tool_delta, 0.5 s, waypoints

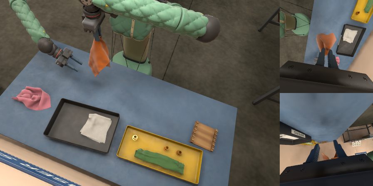R -298 940 640, 79 56 -25, 28 4 96, 46. L -132 609 580, 4 100 0, -28 1 -96, 11. Base. Camera 1089, 8 89 45, 100 -9 0

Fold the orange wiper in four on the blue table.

R500500500 L500501498500500500495 B500500500
